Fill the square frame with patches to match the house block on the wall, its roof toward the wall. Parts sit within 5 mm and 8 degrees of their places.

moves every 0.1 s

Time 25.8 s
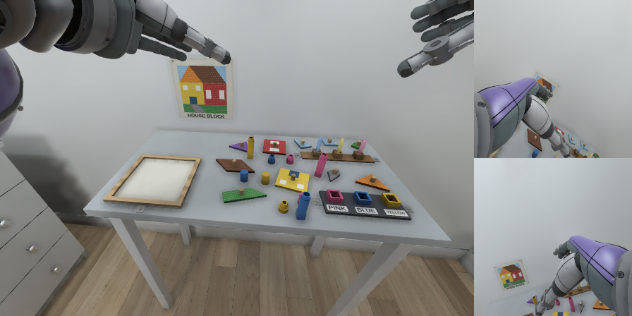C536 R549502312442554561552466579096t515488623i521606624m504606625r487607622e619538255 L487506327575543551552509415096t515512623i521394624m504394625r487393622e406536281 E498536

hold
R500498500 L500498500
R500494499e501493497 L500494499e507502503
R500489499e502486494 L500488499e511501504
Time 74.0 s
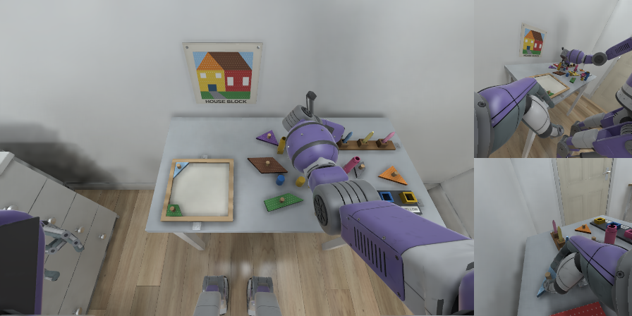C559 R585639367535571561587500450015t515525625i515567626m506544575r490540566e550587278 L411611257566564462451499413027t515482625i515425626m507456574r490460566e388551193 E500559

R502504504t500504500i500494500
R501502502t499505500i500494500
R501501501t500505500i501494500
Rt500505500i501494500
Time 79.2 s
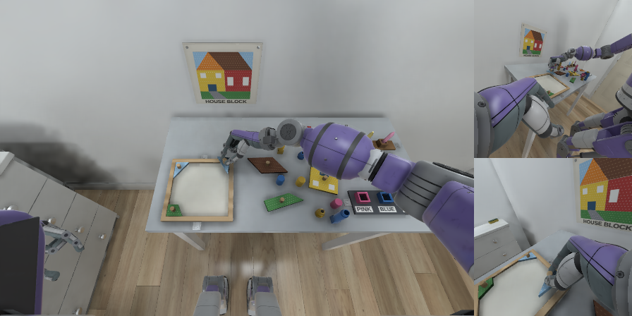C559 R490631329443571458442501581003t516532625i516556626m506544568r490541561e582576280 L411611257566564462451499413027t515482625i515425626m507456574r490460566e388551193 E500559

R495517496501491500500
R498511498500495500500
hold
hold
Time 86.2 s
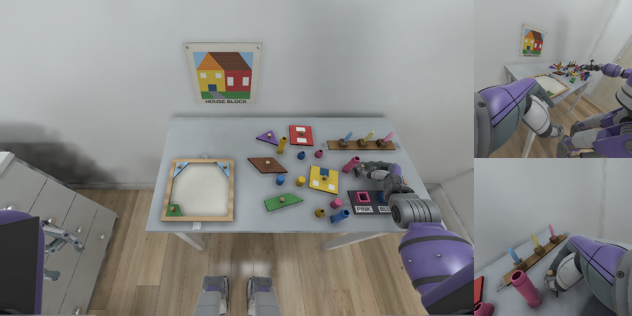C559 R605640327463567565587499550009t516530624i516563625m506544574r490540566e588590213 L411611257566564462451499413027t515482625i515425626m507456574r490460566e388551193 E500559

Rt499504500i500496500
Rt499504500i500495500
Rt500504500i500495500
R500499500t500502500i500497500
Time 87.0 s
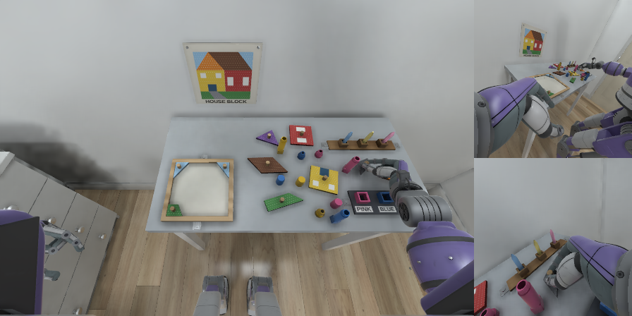C559 R605635327463567565587500550002t515534624i516558625m506544571r490540563e590588211 L411611257566564462451499413027t515482625i515425626m507456574r490460566e388551193 E500559

R505460500500495500500m500500497r500501498
R501455499500491500500t500505499r500501498
R492458498500487500500e542457495
R481464496500483500500
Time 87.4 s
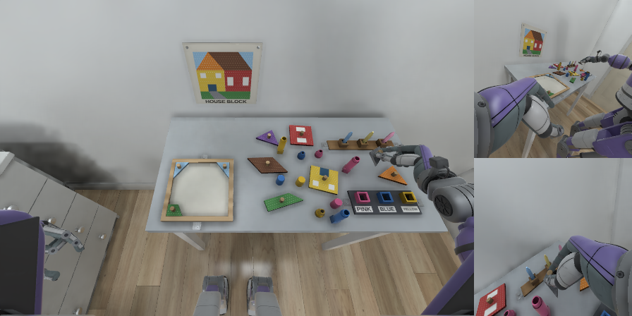C559 R604615326454567558578499563002t515534625i516558625m506544569r490541561e604575209 L411611257566564462451499413027t515482625i515425626m507456574r490460566e388551193 E500559

R468472494500481500500
R459481492500482501500
R453489491500483501500
R450495490500484500500
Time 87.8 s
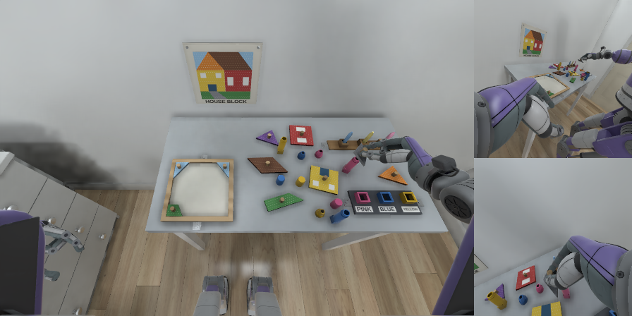C559 R588608322441567546561500579002t515534625i516558625m506544569r490541561e614561209 L411611257566564462451499413027t515482625i515425626m507456574r490460566e388551193 E500559

R450499489500486500500
R449502489500487500500
R449505489500488500500e497509506
R449507489500488501500
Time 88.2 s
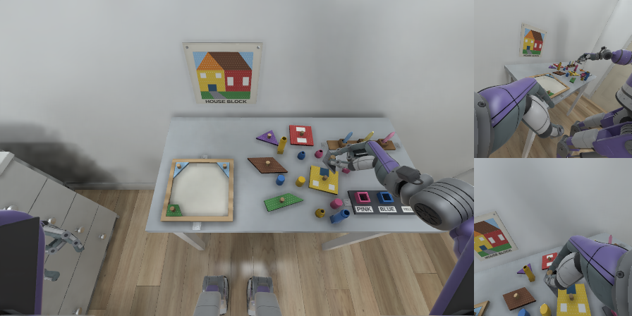C559 R562609316433567532542499591002t515534625i516558625m506544569r490541561e613563210 L411611257566564462451499413027t515482625i515425626m507456574r490460566e388551193 E500559

R450508490500489501500
R450508490500489500500
R448509489500489500500
R449511489500490500500
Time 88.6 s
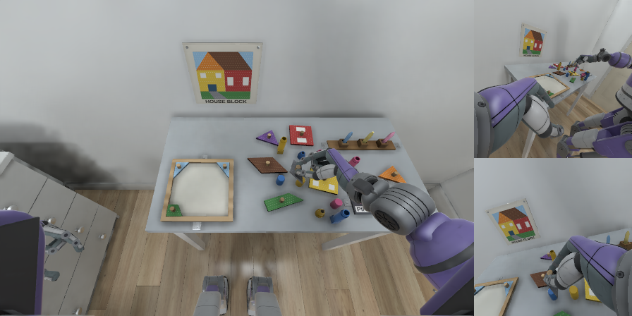C559 R539613311429567521527499596002t515534625i516558625m506544569r490541561e608572214 L411611257566564462451499413027t515482625i515425626m507456574r490460566e388551193 E500559

R450511489500490500500
R449512489500489500500
R450512489500489500500
R450512489500489501500
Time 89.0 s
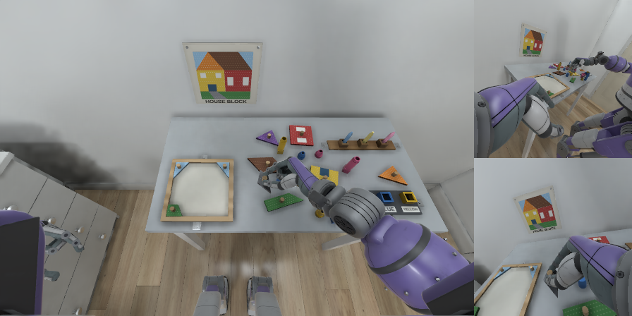C559 R517618306426567509512499599002t515534625i516558625m506544569r490541561e598583218 L411611257566564462451499413027t515482625i515425626m507456574r490460566e388551193 E500559

R450513490500489501500
R451514490500489500500
R450513490500488500500
R450514490499487500500e478515524
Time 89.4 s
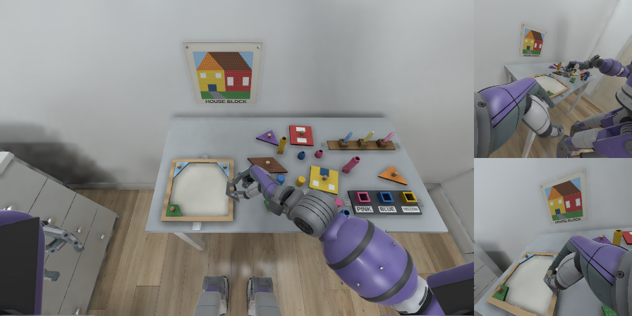C559 R495624301426567496494499600002t515534625i516558625m506544569r490541561e587592224 L411611257566564462451499413027t515482625i515425626m507456574r490460566e388551193 E500559

R451514490499486500500e479512527
R450515490500485500500e478511530
R452515491500483500500
R457514492500482500500
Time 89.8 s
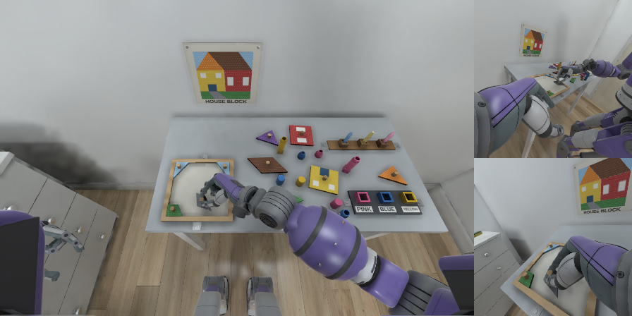C559 R474631296429567478470499595002t515534625i516558625m506544569r490541561e578597237 L411611257566564462451499413027t515482625i515425626m507456574r490460566e388551193 E500559

R465511494500481500500
R475509496499482500500
R484508499499484500500
R491507501500487500500
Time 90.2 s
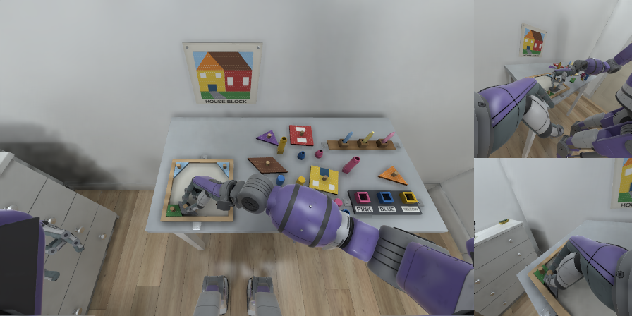C559 R464635293437567461447500585002t515534625i516558625m506544569r490541561e573594256 L411611257566564462451499413027t515482625i515425626m507456574r490460566e388551193 E500559

R497504501500493500500
hold
hold
hold
R501500501
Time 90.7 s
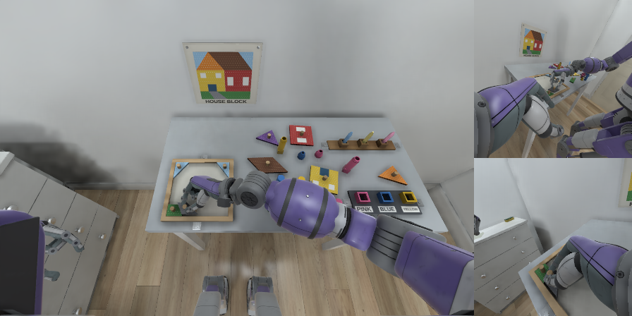C559 R463636293439567458444500583002t515534625i516558625m506544569r490541561e573593261 L411611257566564462451499413027t515482625i515425626m507456574r490460566e388551193 E500559

hold
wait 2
R500502501
R500504502
R500505501
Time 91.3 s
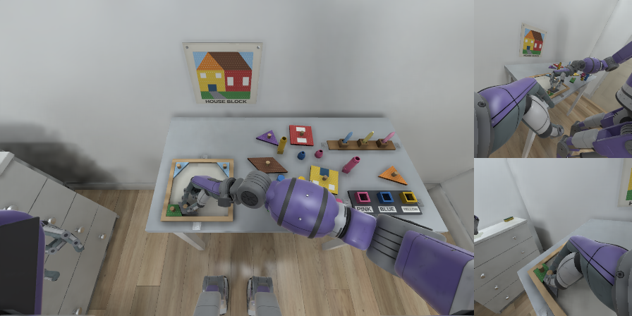C559 R463637294439567458444500583002t515534625i516558625m506544569r490541561e573593261 L411611257566564462451499413027t515482625i515425626m507456574r490460566e388551193 E500559

R500505500t501506499i500496499
R499504497
R497502496
R497502497499500500500
